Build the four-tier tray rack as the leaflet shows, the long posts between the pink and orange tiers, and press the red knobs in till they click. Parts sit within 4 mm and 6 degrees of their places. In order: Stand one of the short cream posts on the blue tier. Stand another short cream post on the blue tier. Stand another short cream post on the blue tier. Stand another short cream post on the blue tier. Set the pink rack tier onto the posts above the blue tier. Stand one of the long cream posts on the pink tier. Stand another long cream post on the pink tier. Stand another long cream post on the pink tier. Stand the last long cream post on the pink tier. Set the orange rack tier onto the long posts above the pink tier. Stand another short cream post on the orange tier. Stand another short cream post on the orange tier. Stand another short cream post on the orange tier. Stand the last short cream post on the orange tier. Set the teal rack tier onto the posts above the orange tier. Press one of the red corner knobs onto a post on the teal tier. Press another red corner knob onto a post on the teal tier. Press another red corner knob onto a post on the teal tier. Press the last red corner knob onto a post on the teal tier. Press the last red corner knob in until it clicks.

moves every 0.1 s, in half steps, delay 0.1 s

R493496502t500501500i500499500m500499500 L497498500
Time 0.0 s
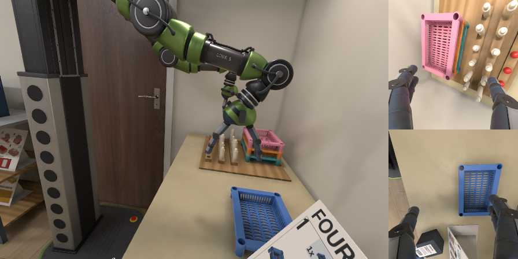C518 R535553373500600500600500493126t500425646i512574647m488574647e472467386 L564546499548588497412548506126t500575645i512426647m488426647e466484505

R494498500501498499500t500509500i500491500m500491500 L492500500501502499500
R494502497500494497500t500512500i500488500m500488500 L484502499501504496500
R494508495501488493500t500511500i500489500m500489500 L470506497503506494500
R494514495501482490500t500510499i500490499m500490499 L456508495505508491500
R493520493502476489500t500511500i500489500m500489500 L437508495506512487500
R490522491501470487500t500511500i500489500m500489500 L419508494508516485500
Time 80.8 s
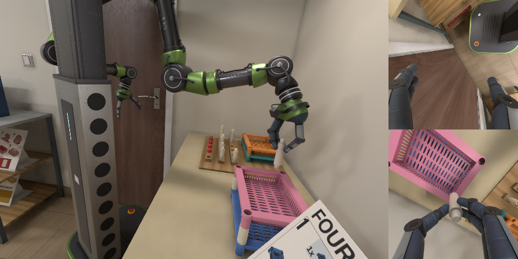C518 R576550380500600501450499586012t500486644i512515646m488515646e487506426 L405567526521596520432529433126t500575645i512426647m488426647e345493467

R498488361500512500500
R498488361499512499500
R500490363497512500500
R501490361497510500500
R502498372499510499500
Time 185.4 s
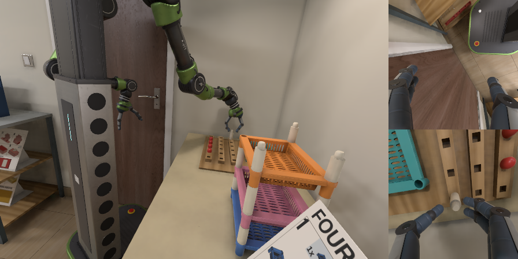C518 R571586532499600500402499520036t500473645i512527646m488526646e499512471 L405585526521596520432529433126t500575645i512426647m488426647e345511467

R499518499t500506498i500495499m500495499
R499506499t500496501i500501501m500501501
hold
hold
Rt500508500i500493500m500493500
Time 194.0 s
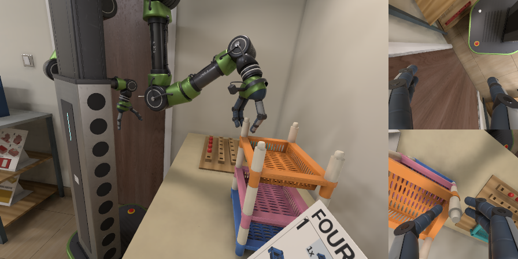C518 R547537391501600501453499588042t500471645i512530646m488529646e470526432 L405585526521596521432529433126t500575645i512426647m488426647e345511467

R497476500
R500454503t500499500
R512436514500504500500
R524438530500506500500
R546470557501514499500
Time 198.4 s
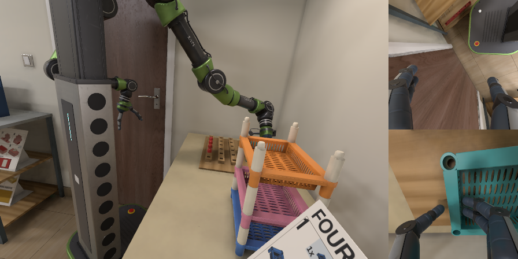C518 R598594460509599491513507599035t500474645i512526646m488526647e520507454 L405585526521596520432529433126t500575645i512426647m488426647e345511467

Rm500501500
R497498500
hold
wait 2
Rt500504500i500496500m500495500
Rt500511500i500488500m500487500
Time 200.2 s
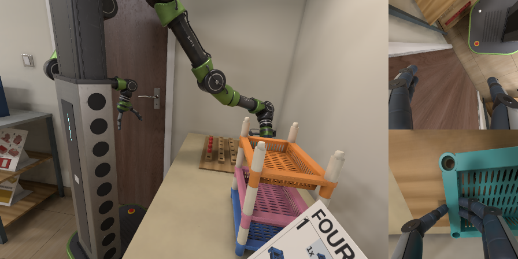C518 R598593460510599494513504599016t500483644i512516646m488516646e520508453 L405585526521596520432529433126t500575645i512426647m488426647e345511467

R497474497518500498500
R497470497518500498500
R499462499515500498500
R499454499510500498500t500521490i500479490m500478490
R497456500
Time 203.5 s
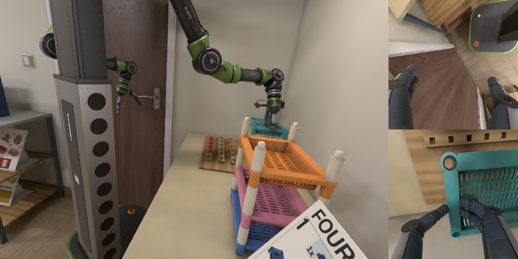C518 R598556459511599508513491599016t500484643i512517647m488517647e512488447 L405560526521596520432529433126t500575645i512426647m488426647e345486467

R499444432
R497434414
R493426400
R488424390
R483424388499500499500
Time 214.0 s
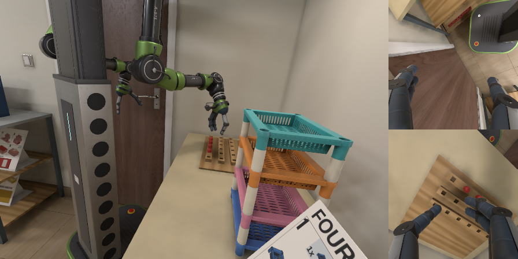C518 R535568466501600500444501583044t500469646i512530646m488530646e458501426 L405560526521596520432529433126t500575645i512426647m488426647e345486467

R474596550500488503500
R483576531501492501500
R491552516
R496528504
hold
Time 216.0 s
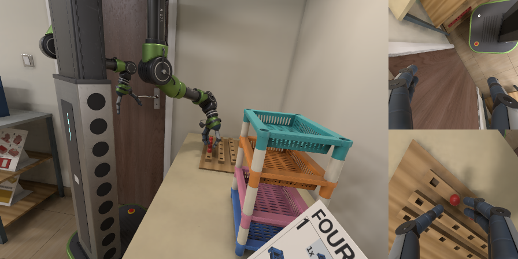C518 R530591474500600500438500578035t500474645i512526646m488527646e464501431 L405560526521596520432529433126t500575645i512426647m488426647e345486467

R500530500t500502500i500499500m500499500
Rt500495502i500502501m500502501
hold
hold
hold
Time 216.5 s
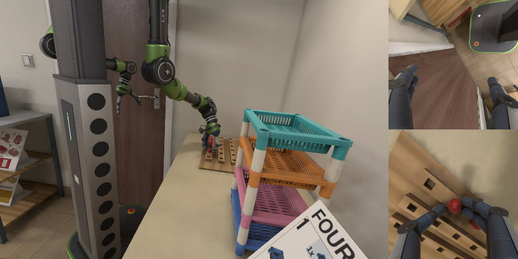C518 R530597474500600500438500578032t500475645i512524646m488524646e466501433 L405560526521596520432529433126t500575645i512426647m488426647e345486467

hold
Rt500509500i500492500m500492500
Rt500512500i500489500m500489500
Rt500512500i500489500m500488500
Rt500503499i500498500m500498500
Rt500510495i500493497m500493497
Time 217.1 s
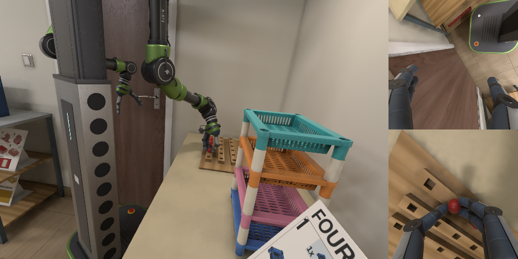C518 R530597474500600500438500578017t500483646i512517647m488517647e466501433 L405560526521596520432529433126t500575645i512426647m488426647e345486467

Rt500519490i500485494m500486494
Rt500524487i500480491m500481491
Rt500522489
R500490500i500479491m500480492
R501472499t500516493i500483493m500485494
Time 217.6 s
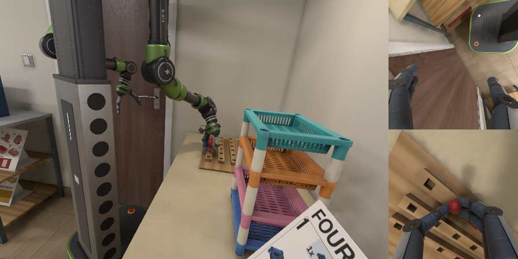C518 R530597474500600500438500578014t500486644i512517646m488516646e466501433 L405560526521596520432529433126t500575645i512426647m488426647e345486467

R504444496501502501500t500514494i500485494m500487495
R509414487
R516392474500504500500
R523380462500506500500t500517493i500483493m500485494
R528376450500506500500t500520491i500481492m500483493
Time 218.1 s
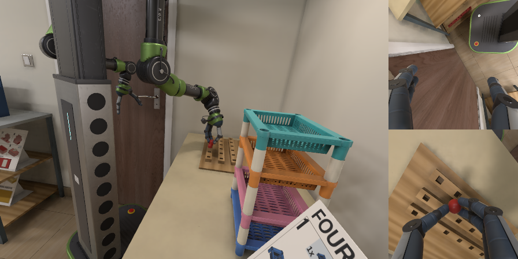C518 R533578471500600501439500579014t500485644i512517646m488516646e461501428 L405560526521596520432529433126t500575645i512426647m488426647e345486467

R532378443500506500500t500522490i500479491m500481492
R536382436499506501500
R537386429499506501500
R538390421497506500500
R539394414499506499500
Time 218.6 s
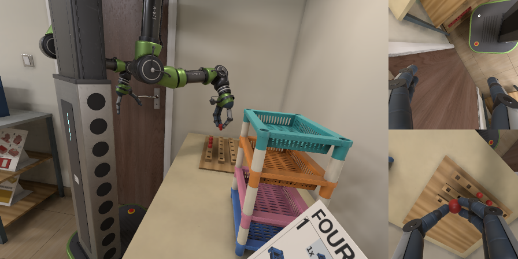C518 R540555459499600501442499582014t500486644i512517646m488516646e457501427 L405560526521596520432529433126t500575645i512426647m488426647e345486467

R539398409499506499500
R537402404499506499500
R538408400497506500500
R538414397497506500500
R538420392499506501500
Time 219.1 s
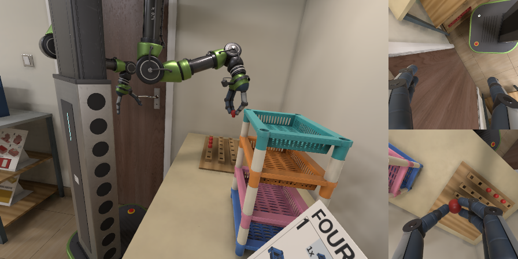C518 R549534438500600501446499584014t500486644i512517646m488516646e458501431 L405560526521596520432529433126t500575645i512426647m488426647e345486467

R536424388499506499500
R538430383499506499500
R537436380499506499500
R536442376497506500500
R536448373497506500500
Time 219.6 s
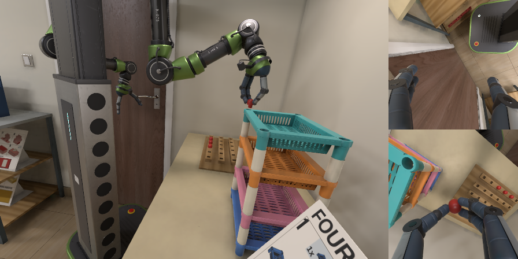C518 R557519414500600501450499587014t500486644i512517646m488516646e470501433 L405560526521596520432529433126t500575645i512426647m488426647e345486467

R533454371497506500500
R533460371499506499500
R532466368499506499500
R531472367499506499500
R529478365499506501500
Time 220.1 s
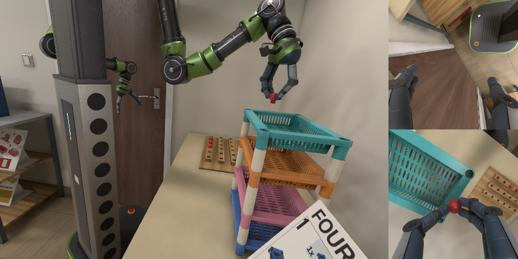C518 R565510386500600501454499589014t500486644i512517646m488516646e486499427 L405560526521596520432529433126t500575645i512426647m488426647e345486467

R529482365499506499500t500521491i500478490m500480491
R528488364499506499500
R528494364499506499500
R528500364499506499500
R529506365499506499500
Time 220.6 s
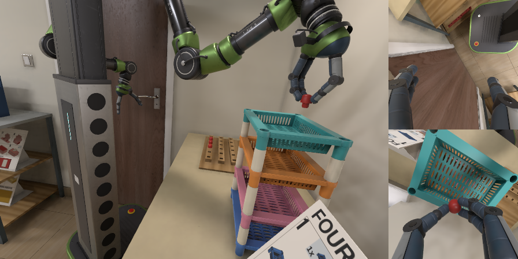C518 R571507356499600501458499591014t500485644i512516646m488515646e499493414 L405560526521596520432529433126t500575645i512426647m488426647e345486467

R526514375499506499500
R521522393
R514526424499504499500
R509526460
R502520486
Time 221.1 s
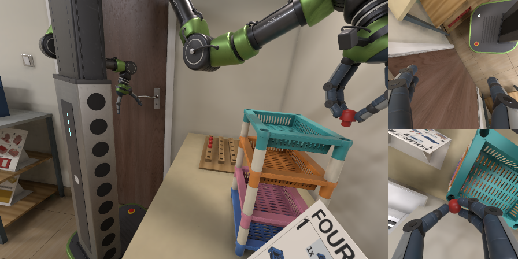C518 R576511332499600502461498592014t500485644i512516646m488515646e507485400 L405560526521596521432529433126t500575645i512426647m488426647e345486467

Rt500519492i500480492m500483493
Rt500514495i500484494m500487495
hold
hold
Ri500485494
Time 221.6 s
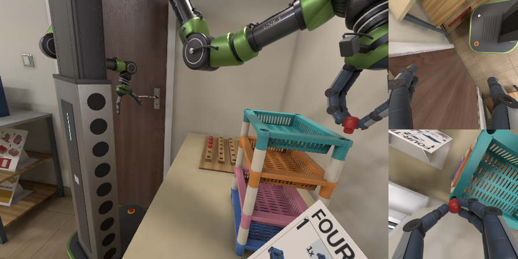C518 R577514331500600501462499592014t500484645i512516646m488515646e507485399 L405560526521596521432529433126t500575645i512426647m488426647e345486467

hold
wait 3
R499496504
hold
hold
hold
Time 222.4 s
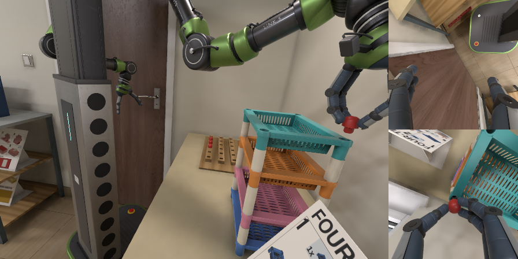C518 R577513331500600501462499592014t500484645i512516646m488515646e507485400 L405560526521596521432529433126t500575645i512426647m488426647e345486467

R497502503501500501500
R497506503503500503500
R499510501506500503500
R499510501506500503500
R499514501
R499516501
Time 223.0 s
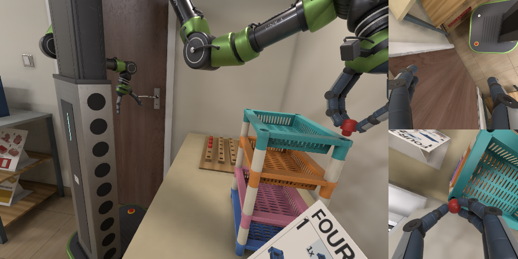C518 R577515332498600504462496592014t500484645i512516646m488515646e508485399 L405560526521596521432529433126t500575645i512426647m488426647e345486467

R499518501
R497520503
R496520502
R496518502
R499510501
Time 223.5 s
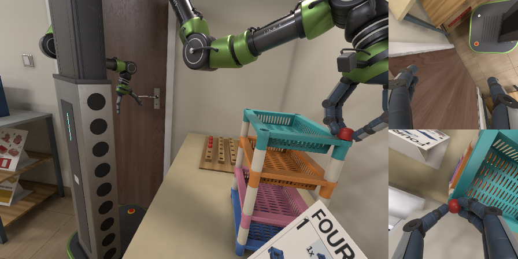C518 R577520332498600504462495592014t500484645i512516646m488515646e507485399 L405560526521596521432529433126t500575645i512426647m488426647e345486467

R499506501t500516493i500484493m500486494
R499506501501500501500t500519492i500482492m500484494
Rt500521491i500480491m500483493
Rt500522490i500479490m500482492
hold
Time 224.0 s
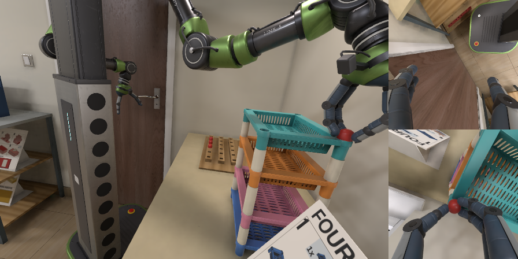C518 R577520332498600504462495592014t500485644i512516646m488515646e507485399 L405560526521596521432529433126t500575645i512426647m488426647e345486467

R499500501
R499494501503500500500
R499492501
R497492500
R496492502
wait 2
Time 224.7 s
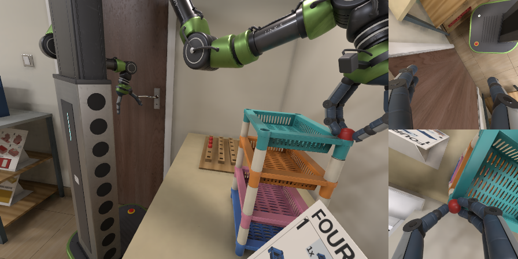C518 R577519332498600505462494592014t500485644i512516646m488515646e508485399 L405560526521596521432529433126t500575645i512426647m488426647e345486467

Rt500516493i500483492m500486494
Rt500514495i500485494m500487495
hold
hold
R499502501t500507498i500492497m500493498
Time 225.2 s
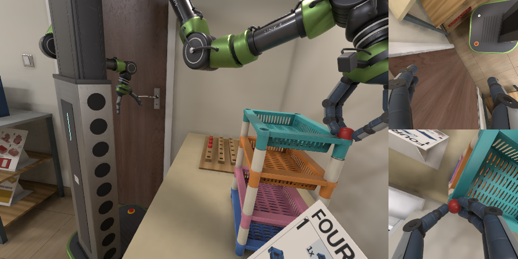C518 R577519332498600505462494592014t500484645i512516646m488515646e507485399 L405560526521596521432529433126t500575645i512426647m488426647e345486467

R500504503t500500499i500499500m500499500
R500504503t500499500i500501500m500501500
R499502501t500498500i500503500m500503500
Rt500497500i500504500m500504500
R499496501t500491500i500508500m500508500
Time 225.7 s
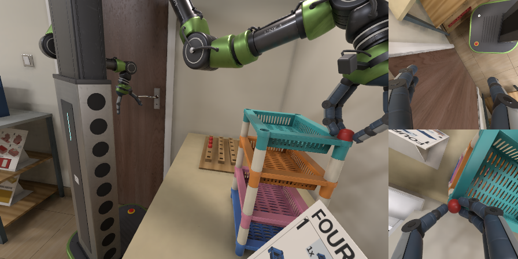C518 R577520332498600506462494592018t500482645i512518646m488517646e508485399 L405560526521596521432529433126t500575645i512426647m488426647e345486467

R499476501t500487500i500511500m500511500
R498454509t500490500i500508500
R492446541500494500500i500505500m500506500
R485448583500490500500
R478464617500486500500
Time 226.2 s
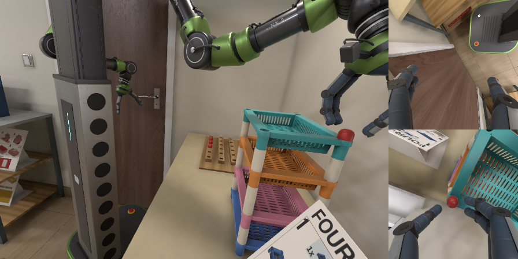C518 R577514333498600506461494592042t500470645i512529646m488529646e508485399 L405560526521596521432529433126t500575645i512426647m488426647e345486467

R475476633499484499500
R472490639500484500500
R472500639500484500500
R471508638500484500500
R469516636500482500500
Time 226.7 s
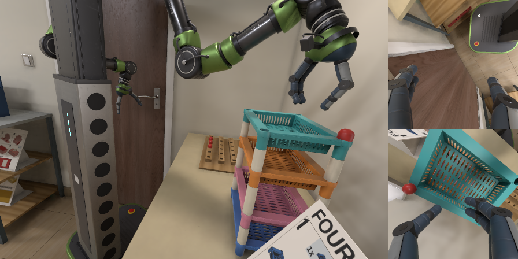C518 R572510361498600504451495587043t500469645i512530646m488530646e499493414 L405560526521596521432529433126t500575645i512426647m488426647e345486467

R468522635500482500500
R466526634501484499500
R468530632501484499500
R466536631500484500500
R467542629501484501500
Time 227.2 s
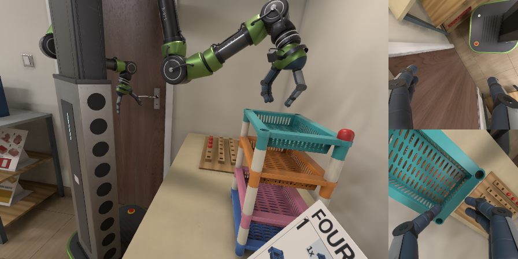C518 R565515390498600503440497580043t500469645i512530646m488530646e484499427 L405560526521596521432529433126t500575645i512426647m488426647e345486467

R464546627500484500500
R466550625501484499500
R464554624501482499500
R464558621501482499500
R464562618500484500500
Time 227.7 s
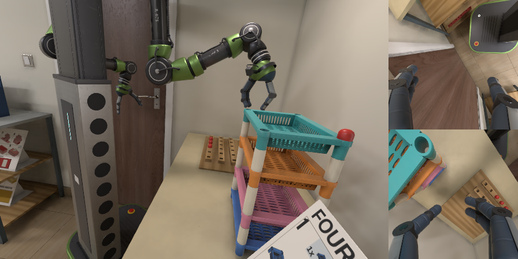C518 R559525417498600502431497572043t500469645i512530646m488530646e468501433 L405560526521596521432529433126t500575645i512426647m488426647e345486467

R462564617500484500500
R464568615501484499500
R464572612501484499500
R462576611501484499500
R463578610501484499500
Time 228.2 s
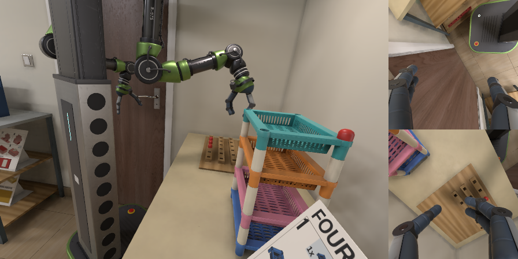C518 R551539443499600501422498563043t500469645i512530646m488530646e457501431 L405560526521596520432529433126t500575645i512426647m488426647e345486467

R462580608503482500500
R463582604501482501500
R462586603501484501500
R462588600501484499500
R460590598501484499500
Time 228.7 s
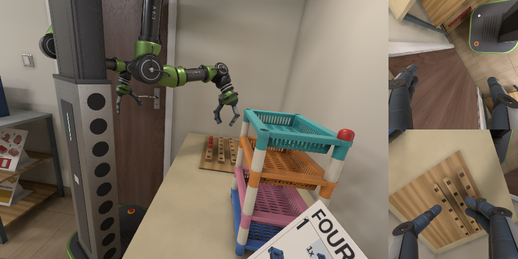C518 R543557466499600500415499553043t500469645i512530646m488530646e457501427 L405560526521596520432529433126t500575645i512426647m488426647e345486467

R461592594501484499500
R462594590500484500500
R469592574500486500500
R476584557501490501500
R485564532
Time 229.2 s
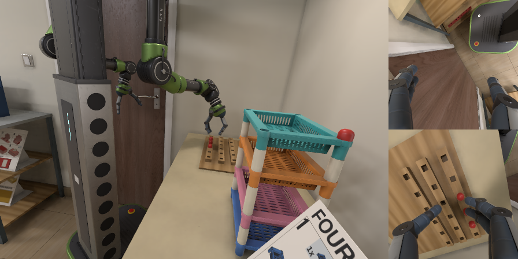C518 R535577486500600499409500542043t500469645i512530646m488530646e464501430 L405560526521596520432529433126t500575645i512426647m488426647e345486467

R492542515503498500500
R497520503
hold
hold
hold
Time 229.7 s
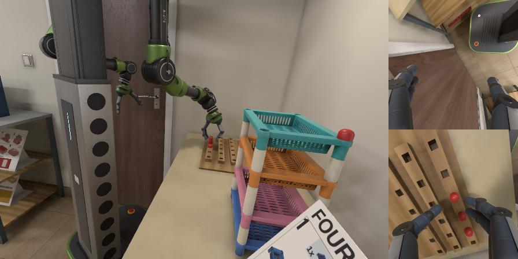C518 R533586490500600500408500540043t500469645i512530646m488530646e467501433 L405560526521596520432529433126t500575645i512426647m488426647e345486467

hold
hold
R501500499
hold
hold
R500500497
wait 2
